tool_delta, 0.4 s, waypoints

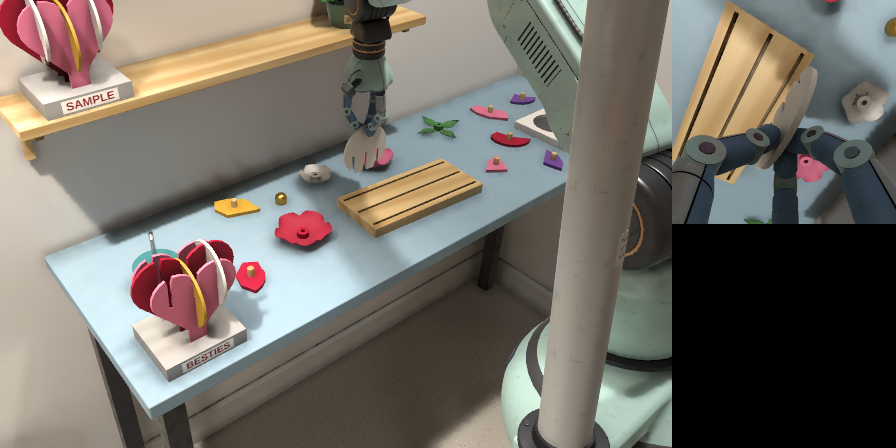R 64 610 1156, 1 100 -1, -57 1 82, 1, tips 0 -11 146, 5 5 146, -6 5 145. Base. Camera 1545, 0 59 81, 100 -1 0

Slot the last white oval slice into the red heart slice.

R531490423500500490499t500513493i486490490m513491491
